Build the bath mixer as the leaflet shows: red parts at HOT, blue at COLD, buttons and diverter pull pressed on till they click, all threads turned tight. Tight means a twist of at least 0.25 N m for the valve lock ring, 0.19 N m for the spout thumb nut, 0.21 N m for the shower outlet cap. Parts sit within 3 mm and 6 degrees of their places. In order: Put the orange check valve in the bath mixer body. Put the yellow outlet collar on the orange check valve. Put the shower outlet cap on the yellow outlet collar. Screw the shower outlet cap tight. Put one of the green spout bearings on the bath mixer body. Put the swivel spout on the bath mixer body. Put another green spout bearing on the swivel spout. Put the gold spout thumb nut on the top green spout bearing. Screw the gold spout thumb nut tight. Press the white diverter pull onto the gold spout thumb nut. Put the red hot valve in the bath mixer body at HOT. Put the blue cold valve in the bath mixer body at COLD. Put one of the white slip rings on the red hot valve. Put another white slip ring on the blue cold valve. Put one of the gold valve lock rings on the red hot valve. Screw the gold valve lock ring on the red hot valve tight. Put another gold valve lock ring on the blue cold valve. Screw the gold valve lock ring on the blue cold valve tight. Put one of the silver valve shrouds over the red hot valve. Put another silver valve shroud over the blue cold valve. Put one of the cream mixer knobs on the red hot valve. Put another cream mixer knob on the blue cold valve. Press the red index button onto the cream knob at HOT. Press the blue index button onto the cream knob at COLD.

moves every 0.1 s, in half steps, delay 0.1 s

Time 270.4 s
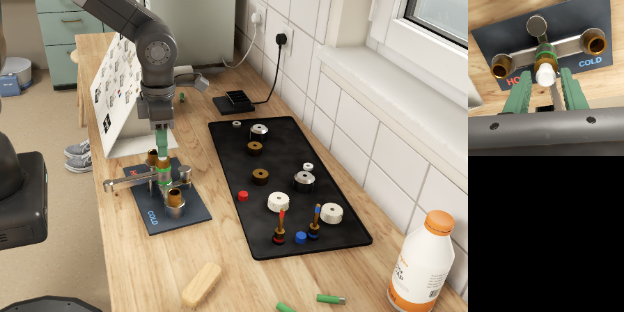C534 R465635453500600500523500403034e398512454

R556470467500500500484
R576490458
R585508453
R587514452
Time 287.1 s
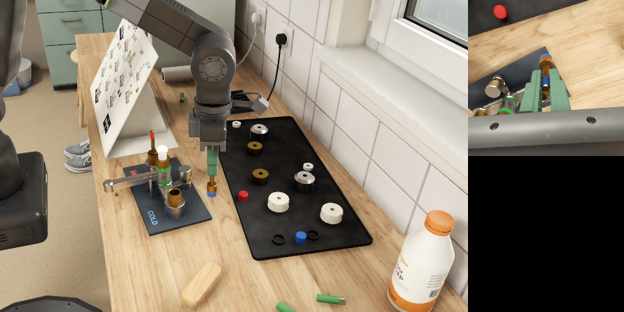C534 R490634432500600500504500400008e420520447

R418488517500500500500
R437492512
R456494507
R479496505
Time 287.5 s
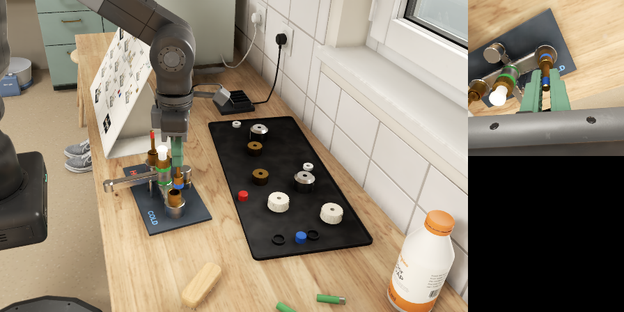C534 R474632435500600500504500400008e406514448

hold
hold
hold
hold
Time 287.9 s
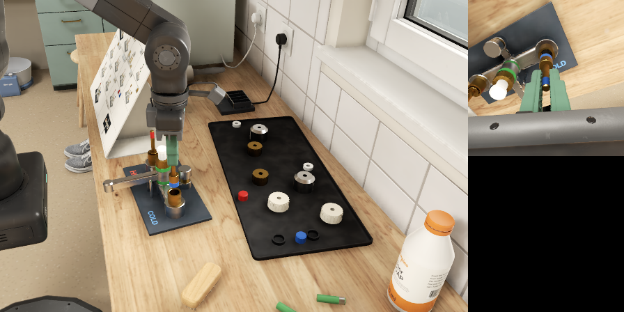C534 R473632435500600500504500400008e404513448

hold
hold
R498500498
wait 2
R498498502
hold
R498502502
R498508500
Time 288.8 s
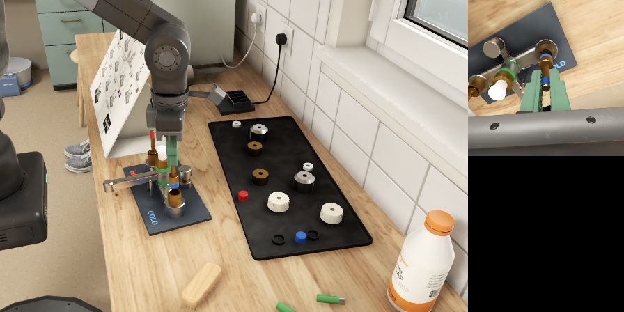C534 R473632435500600500504500400008e404513448

R498514500
R498514500
R498514502
R498516502
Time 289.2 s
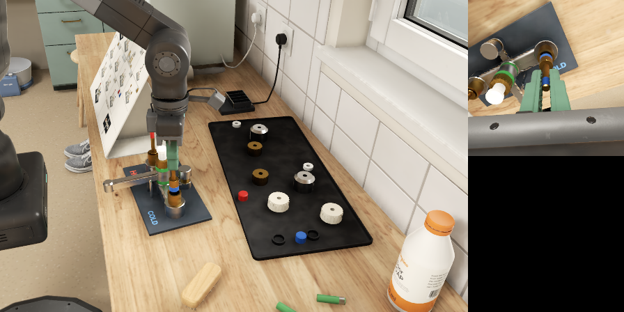C534 R473635435500600500504500400008e407514448

R498520500
R498528500
R498528500
R498518502
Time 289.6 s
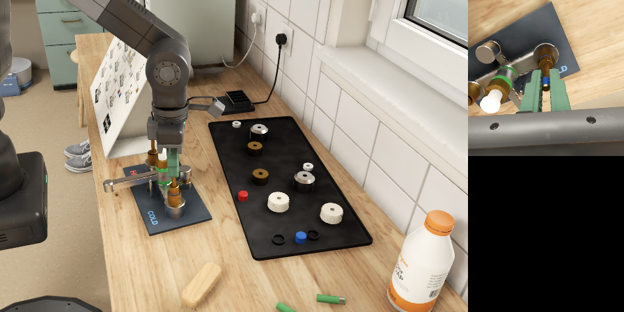C534 R473640435500600500504500400008e410515448

R498508502
hold
hold
R498500500500500500510
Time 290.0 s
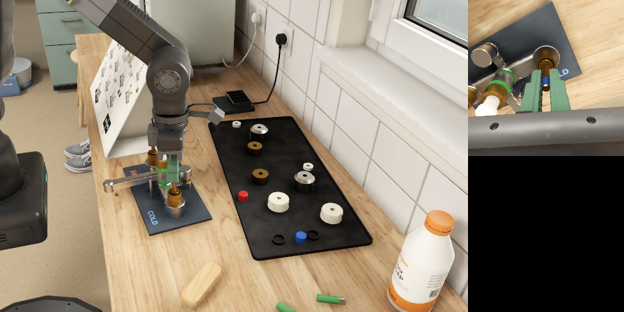C534 R473643435500600500504500400008e412516449

hold
hold
hold
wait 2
R498490500
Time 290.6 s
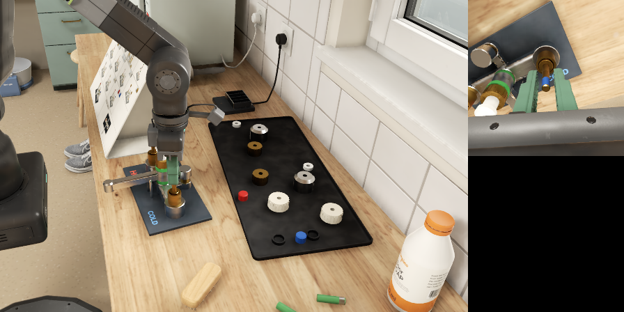C534 R473643435500600500504500400018e412516449

R498472502
R503452505
R511438508500498500500
R533452522500496500517
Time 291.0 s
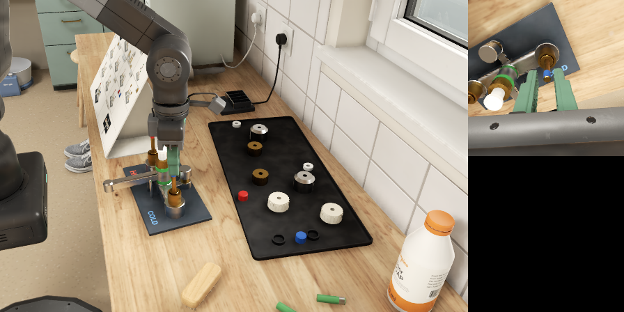C534 R474636435500600500504500400018e408515449

R563488539500494500500
R583518550500494500500
R588528555500492500500
R584530554500492500500
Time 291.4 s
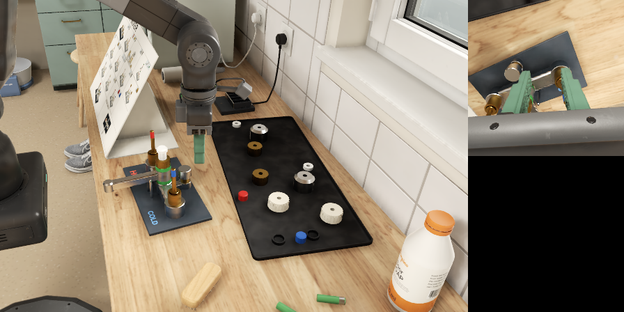C534 R488634444500600500509500400035e414517451

R585530552500492500500
R585530552500492498500
R585528552502492498500
R585528552502494498500
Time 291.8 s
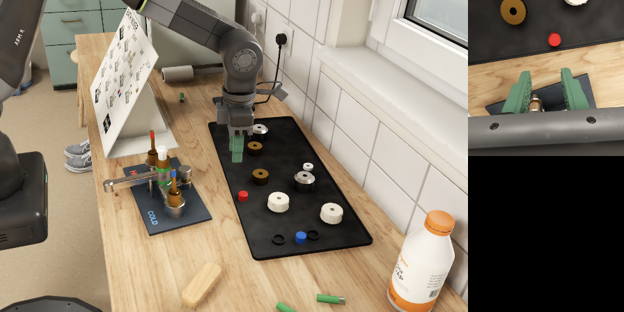C534 R507641456499600499515500401035e430527458

R585530552500494498500
R585530552500492498500
R583528552500492498500
R583528552500492498500
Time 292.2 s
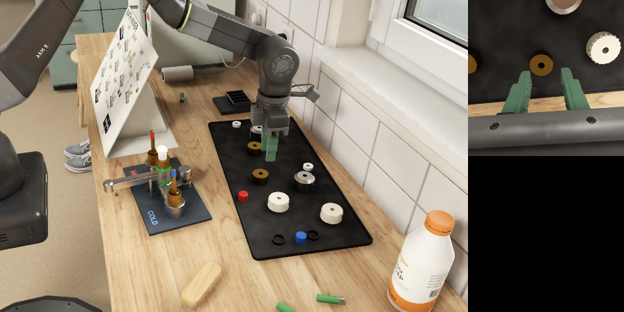C534 R526647467500600500520500402035e444540464

R585528552500492498500
R579528548500494500500
R570524544500494500500
R557520536500494498500
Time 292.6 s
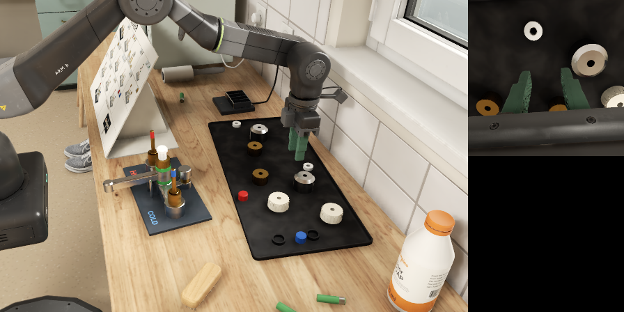C534 R544654478499600499525500403035e457559471

R540514525
R522506514502498498500
R507500505
hold
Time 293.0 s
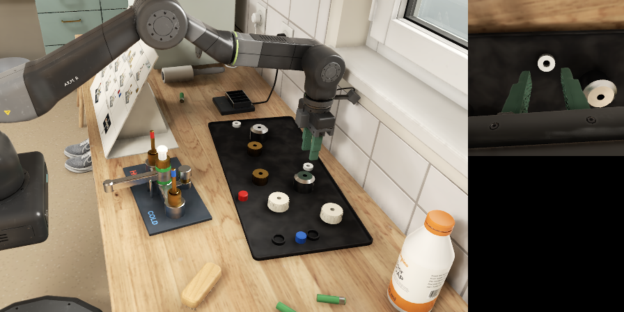C534 R552656483500600500528500404035e463572474

R498500500
hold
R498508500
R500524500
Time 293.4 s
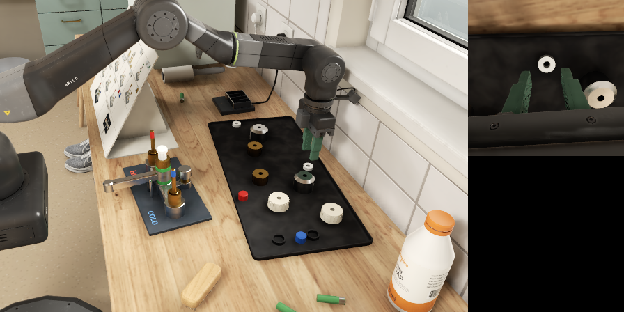C534 R552657483500600500528500404035e463572474

R500536500
R498538500
R496532499
R496522499
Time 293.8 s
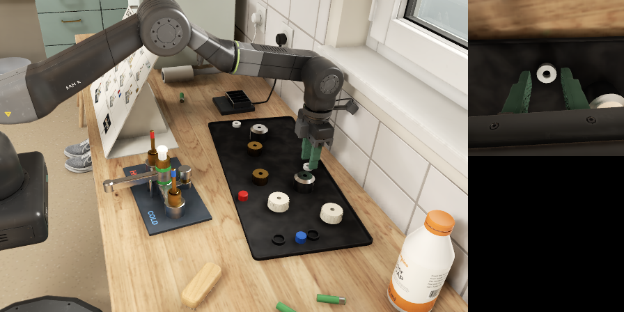C534 R553665483500600500528500404035e465576475

R498510500
hold
hold
R498498500498500500465
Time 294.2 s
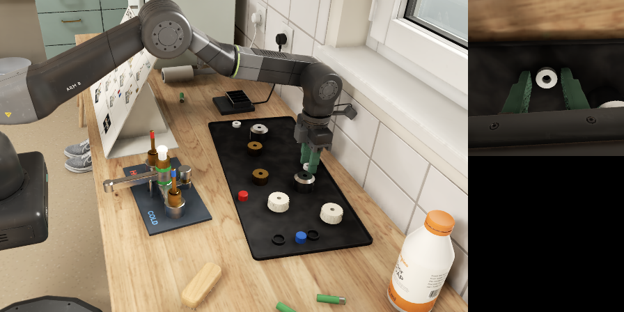C534 R553667483500600500528500404035e465577475

hold
R498498500500500500500
hold
hold
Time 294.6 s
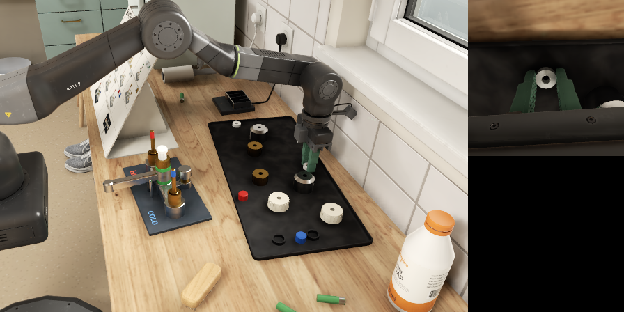C534 R553667483500600500528500404023e465577475

hold
R496480499
R492462499
R472448497
R446444493500498500500
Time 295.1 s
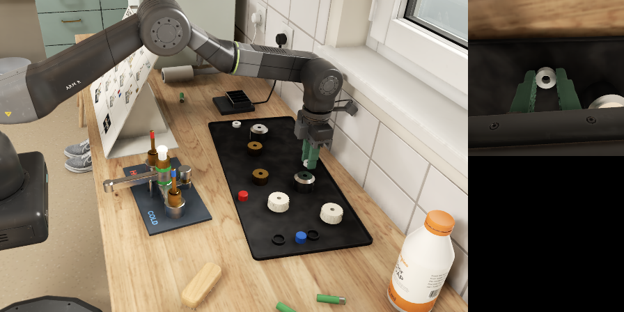C534 R552663483500600500528500404023e464574474

R422448491500496500500
R407460489500494500500
R400468490500494500500
R396470489500494502500
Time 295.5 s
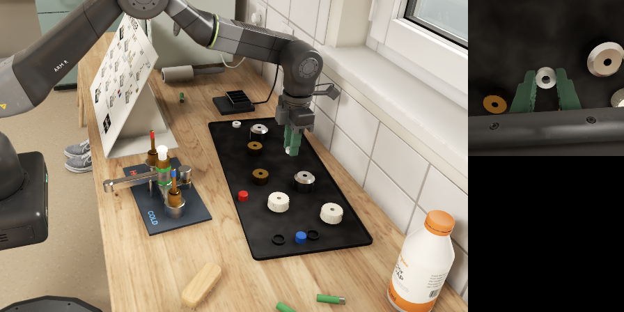C534 R537653481501600500530500405023e453554473

R396472489
R399474487500496502500
R399472487500494500500
R397472487500494500500
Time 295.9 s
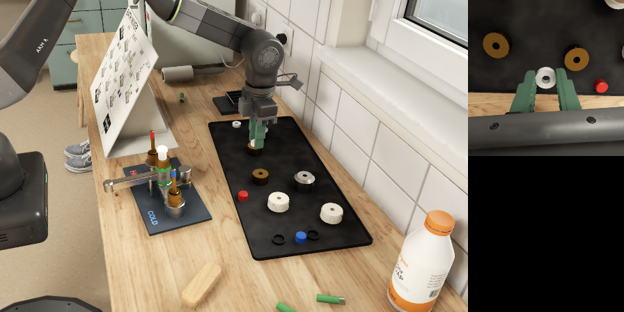C534 R515647479500600500534500406023e438536470

R397472487500494502500
R399472487500496502500
R399472487500496502500
R396472489500494502500
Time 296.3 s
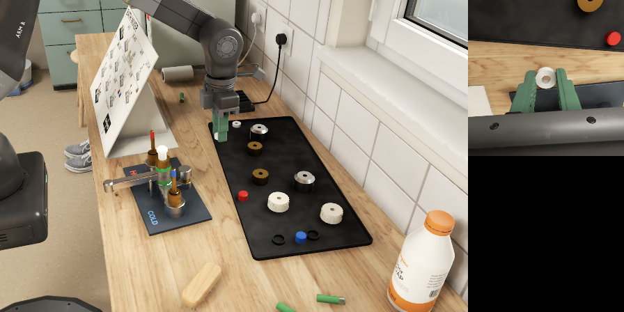C534 R493641476501600500538500407023e422523467

R398472489500494500500
R399474487500496500500
R409476487500496502500
R421478489500496502500
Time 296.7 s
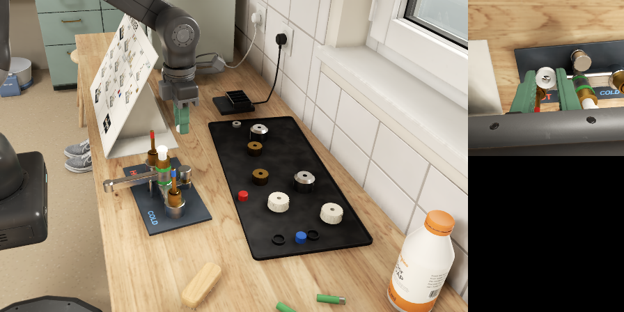C534 R468635473501600500542500409023e399513461

R440484492
R458490495500498500500
R480494499
R494498499
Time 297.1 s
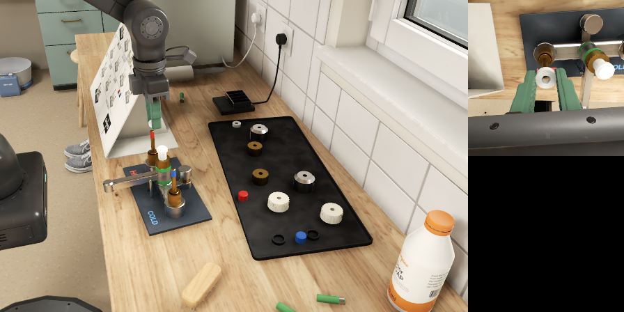C534 R457632472501600500543500410023e391510458

hold
hold
R498504500
R498512500
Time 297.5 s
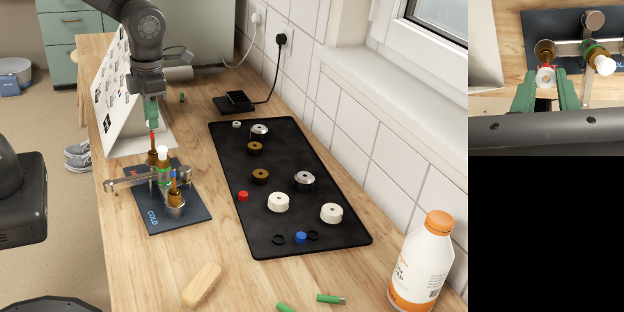C534 R457632471500600500544500410023e391510458

R498516500
R500516500
R500518500
R498518500
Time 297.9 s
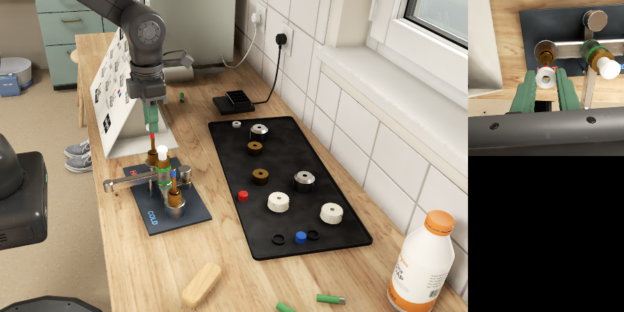C534 R457635471500600500544500410023e394511459

R498524500
R498532500
R500534500
R500534500
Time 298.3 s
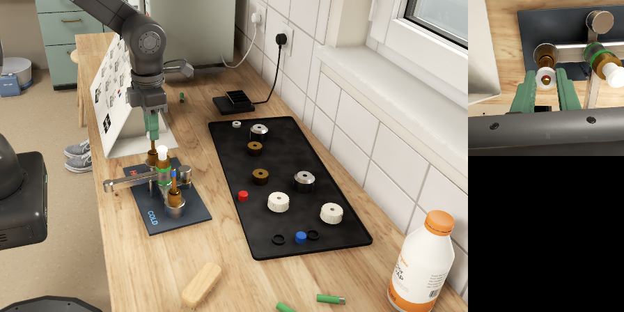C534 R457642472500600500544500410023e399512461

R498534500
R498532500
R498524500
R498514500
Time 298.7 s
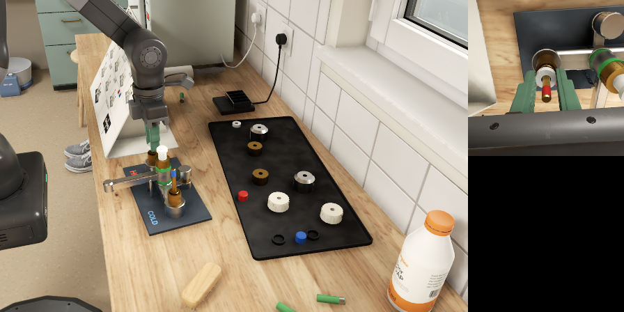C534 R457648472500600500544500410023e403514464

R498506500
hold
hold
R500500498500500500512
hold
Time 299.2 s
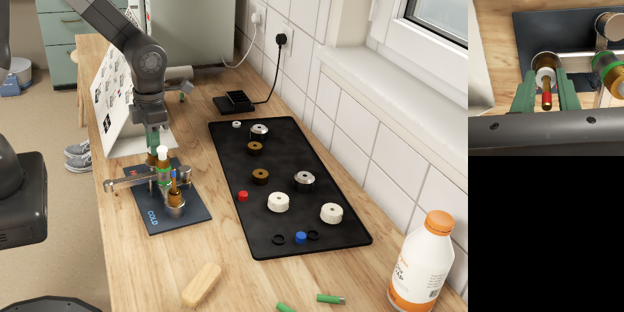C534 R457650472500600500544500410023e405515465

R498500500
hold
hold
hold
R502490500
